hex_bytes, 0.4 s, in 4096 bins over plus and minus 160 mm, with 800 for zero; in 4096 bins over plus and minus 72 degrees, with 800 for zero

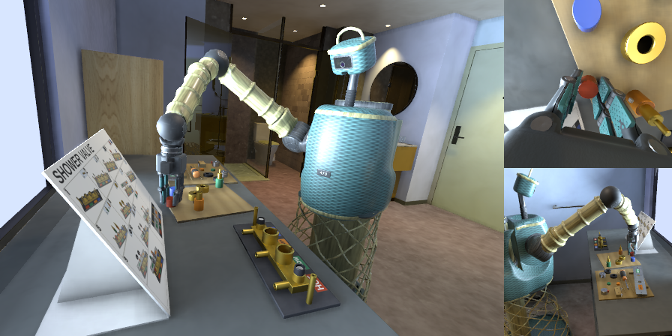R -238 326 774, 0 100 0, 99 0 -11, 30. Base. Camera 364, 2 25 97, 100 -9 0

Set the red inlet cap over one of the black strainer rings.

7E28246527FF8017D5CE4800800800
